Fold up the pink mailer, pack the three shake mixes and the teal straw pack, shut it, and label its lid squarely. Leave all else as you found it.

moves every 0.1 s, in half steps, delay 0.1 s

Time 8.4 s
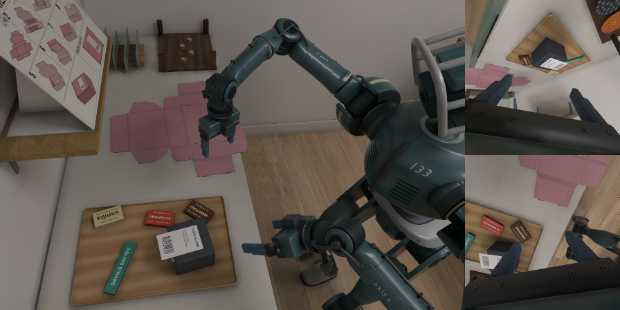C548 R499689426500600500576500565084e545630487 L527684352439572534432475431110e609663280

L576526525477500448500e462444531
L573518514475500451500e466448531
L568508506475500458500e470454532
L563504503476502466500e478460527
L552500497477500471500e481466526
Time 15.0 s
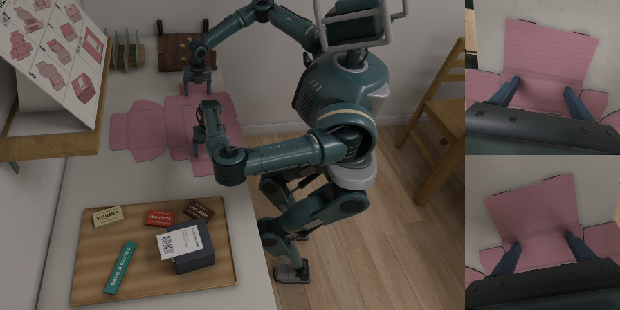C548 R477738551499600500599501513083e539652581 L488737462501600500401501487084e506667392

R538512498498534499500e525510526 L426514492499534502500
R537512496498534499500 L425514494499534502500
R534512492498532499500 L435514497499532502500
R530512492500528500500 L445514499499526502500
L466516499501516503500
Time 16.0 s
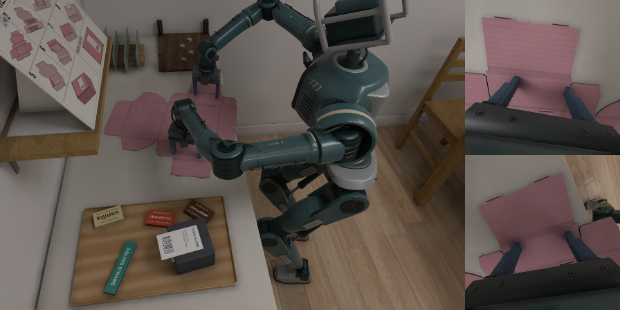C548 R486738550501600500599499483083e544652585 L470737461501600500401501517085e505668398

R505486491 L498490499499500502460
R508466482499500502500 L504470498499500502460
R516464463501496503500 L523464492498498503460e503468479
R531484446502494501500e495482493 L546476485495496501460e505474475
R532498435500494500500e488488489 L558492480493494500460
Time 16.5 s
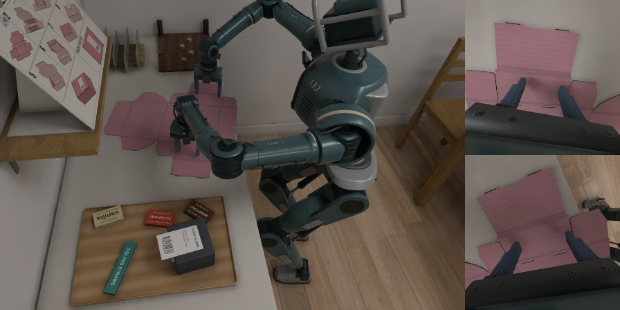C548 R489733542500600500599500486084e544649585 L475731460499600498401500516052e505664395

R532502435500494500500e486490488 L558498480493494500460
R535502435500494500500e484490484 L558502480490494501460
R534502436500492500500 L558502480490494501466
R532502435498492499500 L559502478491494500500
R530506439498494499500 L559502478493494500500
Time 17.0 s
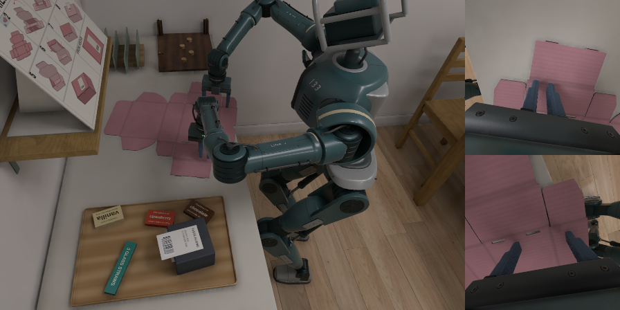C548 R497734527500600500600500491084e541647582 L489731455499600490401500511012e506662390

R520518461500496500500 L558502480493494500500
R510532483 L553506480491494500500
R503540495 L534526489
R500538500 L513546501
R500530500 L502538504
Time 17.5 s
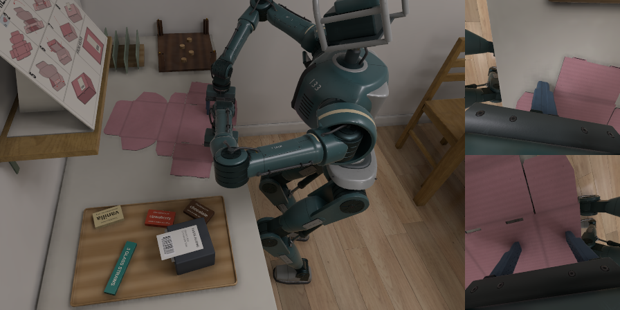C548 R501738520500600500600500493084e536650577 L501735450499599484400500506000e507663387

R499530502
hold
hold
L499508513
L500504525e493496521
L500504532
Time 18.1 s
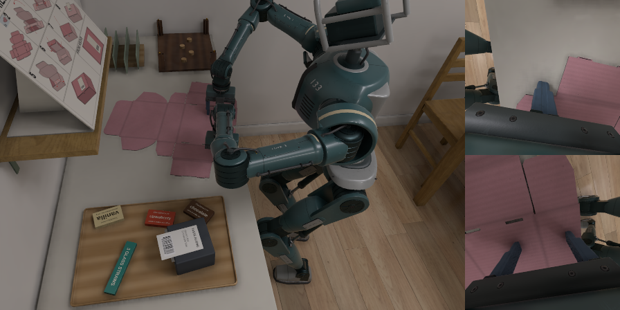C548 R501738520501600501600499494084e536650577 L501737451499599483400500506000e507665389

L499502530
L498498520
L497492517
L499484518
L498478520
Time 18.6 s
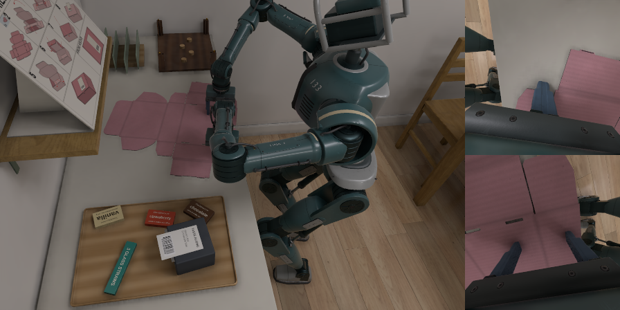C548 R501738520501600501600499494084e536650577 L501736454499598482400500506000e506664393

L499476522
L499476527
L498476529
L498476531
L497476533
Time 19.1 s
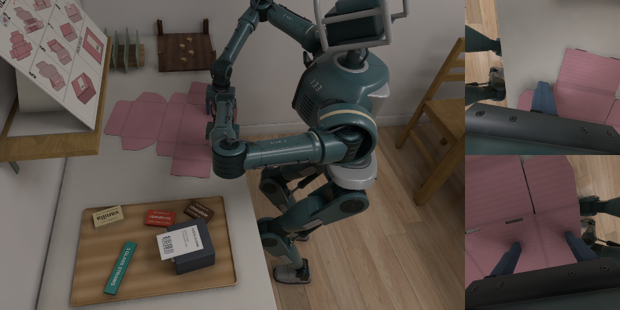C548 R501738520501600501600499494084e536650577 L502729456499598481400500506000e505661394

L498478536
L500480541
L499488546
L503502564510500499500
L504518583517500498500e493514549
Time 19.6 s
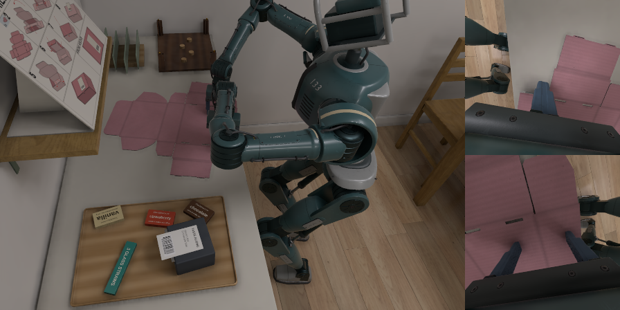C548 R501738520501600500600499494084e536650577 L502724464499599484400500506000e504659399

L504536585518500497500
R499530502 L502546573517500498500
L503554552514502499500
L500552532512502500500
L498534515507500500500
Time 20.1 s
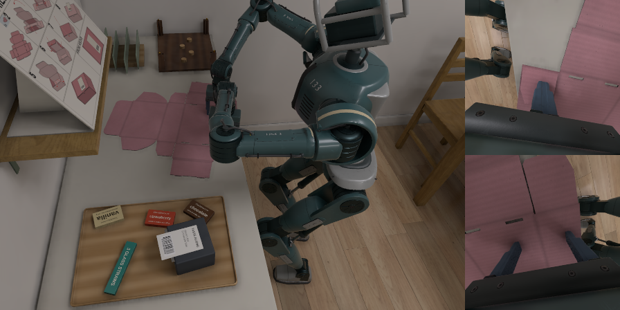C548 R501738520501600501600499494084e536650577 L503735482500600498400500507000e503667410

R497502501500500500500 L497502501500500500510
L497506501500500500505
hold
hold
hold
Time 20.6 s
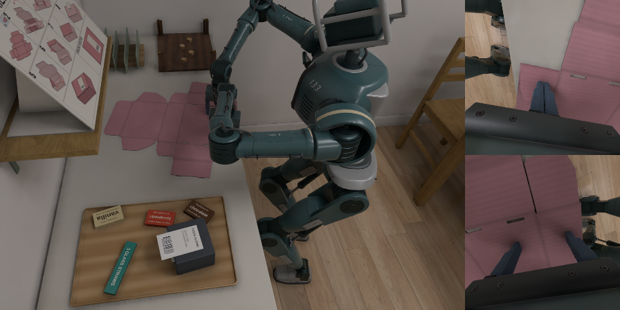C548 R501738520501600501600499494084e536650577 L503735482500600498400500507000e503667410

R500508500 L491472492
R497510501 L479446484498500499500
R486490501 L451458472496500500500
R467468502 L426492460493500500500
R438468504 L410510451493498500500
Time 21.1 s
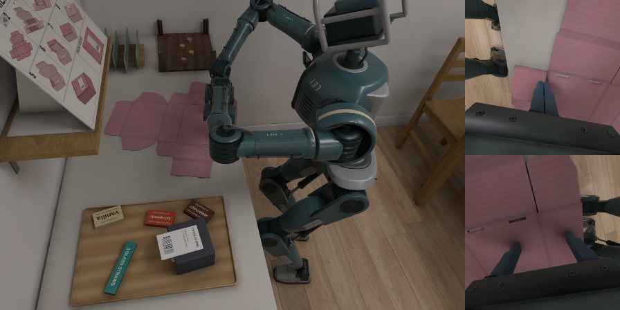C548 R497736520501600501600499494084e536649577 L494728476500600496400500507000e503663406

R421486505 L411512449493500500500
R411500507e471510465 L410512451493500500500
R409502506499500502500e468512459 L409510453492500502500
R409500506e469516457 L410510451492500502500
R414504506e468524454 L412510452492500502500
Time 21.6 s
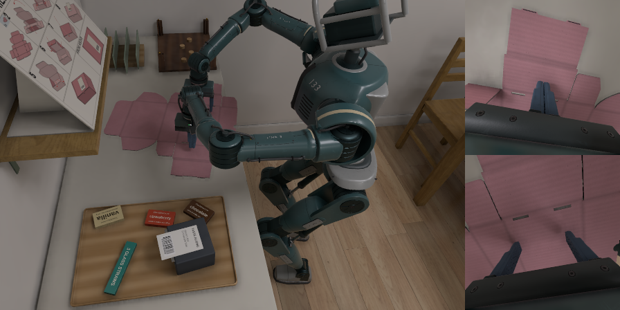C548 R475734522501600500600499494084e528652568 L470730463500599489400500507000e504664404

R431514504e474528460 L412510452491500500500
R451528504e479526465 L416512454493500500500
R473540503 L438532467495500501500
R490542501 L463548484496500502500
R500532500 L484540496
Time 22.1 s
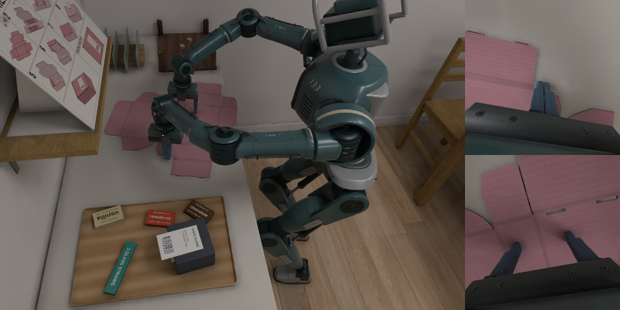C548 R464739522501600500600499494084e523658560 L453736454500599484400501506000e504668410

hold
hold
L495512513
L494508527
L496508535
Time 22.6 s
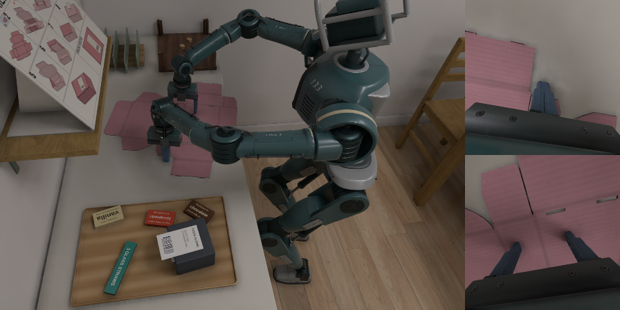C548 R464739522501600500600499494084e523658559 L453737454500599483400501506000e504669411

L500506532
L501502522
L501496519
L500488521
L501480523e499482506
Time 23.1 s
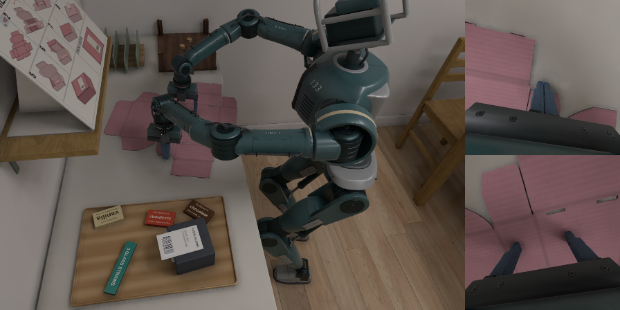C548 R464739522501600500600499493084e523658560 L452736457499598482400500506000e504668415

L502478524
L503480527
L504480530
L503480532
L502480536
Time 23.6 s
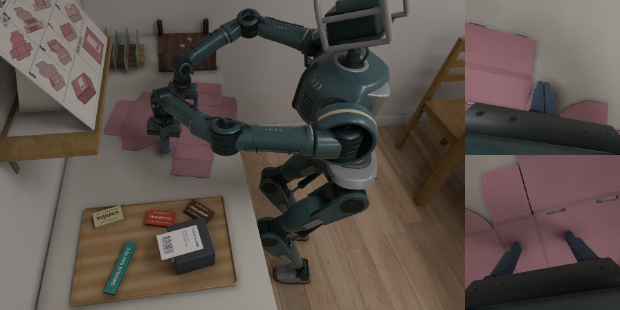C548 R464739522501600500600499493084e523658559 L452729459499598482400500506000e503664417

L503480539
L503484543
L503494550
L506510575510502506500
L508528595518502513500
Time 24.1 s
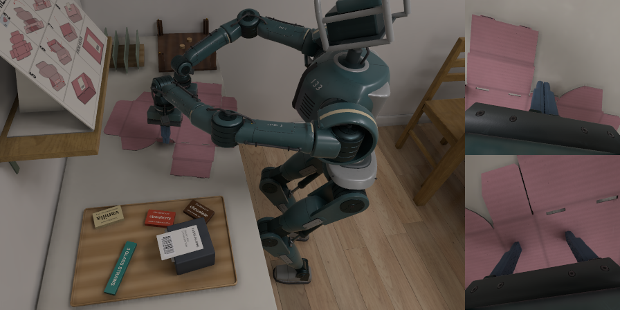C548 R464739522501600500600499493084e523658559 L453723466498599483400499506000e504662421

L508546590520502514500
L504548574519502515500e503520515
L503558555517502514500e502522501
L502552536515502511500
L499536518509502505500
